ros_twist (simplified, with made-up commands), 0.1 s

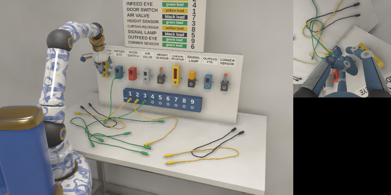R 605 -122 255, 30 -4 -95, 94 -13 30, 28, tips 0 28 102, 17 10 147, -16 10 146. Base. Camera -887 -382 781, 91 2 -41, 1 -100 -2

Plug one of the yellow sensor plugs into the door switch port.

twist: {linear: {x: 0.002, y: 0.047, z: -0.036}, angular: {x: -0.01, y: 0.04, z: 0.35}}
gripper: {position: 0.028}
thumb: {thumb_x: 0.000, thumb_y: 0.000, thumb_z: 0.000}
index: {index_x: 0.000, index_y: 0.000, index_z: 0.000}
middle: {middle_x: 0.000, middle_y: 0.000, middle_z: 0.000}
cmd_vel: {linear: {x: 0.000, y: 0.000}, angular: {z: 0.00}}
